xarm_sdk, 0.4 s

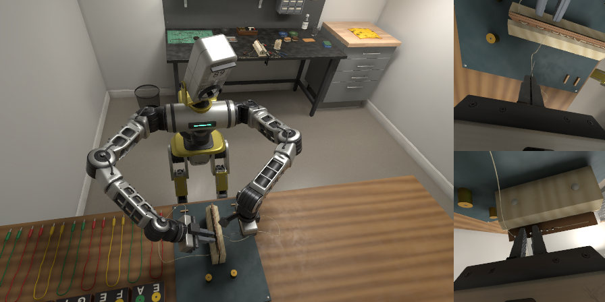R 534 -29 956, 1 82 -58, -100 2 0, 14. L 534 89 963, 0 1 -100, -100 -1 0, 1. Base. Camera 915 -106 1808, -67 19 -72, 20 98 7
right.set_servo_cartesian([534.2, -28.6, 955.8, 179.9, 54.8, -91.1])
right.set_gripper_position(107)
left.set_servo_cartesian([534.3, 88.6, 962.7, 179.8, 0.6, -89.2])
left.set_gripper_position(6)
base.move(0.0, 0.0, 0.0)

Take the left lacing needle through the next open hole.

right.set_servo_cartesian([534.3, -27.5, 955.9, 180.1, 54.8, -90.8])
left.set_servo_cartesian([535.0, 46.5, 960.7, 180.0, 0.4, -90.8])
left.set_gripper_position(0)
base.move(-0.1, 0.0, 0.0)
